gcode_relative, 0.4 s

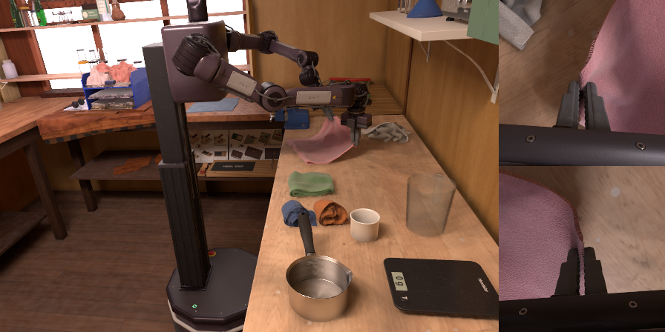R 631 39 950, 3 4 -100, 83 -56 0, 5. L 551 221 1000, 47 2 -88, -55 -78 -30, 6. Base. Camera 404 -1392 1514, -13 90 -42, 99 11 -7

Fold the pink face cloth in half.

T1 G91 G1 X1.0 Y-0.3 Z8.8 A0.0 B0.0 C0.0 S0.0
T2 G91 G1 X-0.2 Y0.0 Z9.7 A0.0 B0.0 C0.0 S7.5
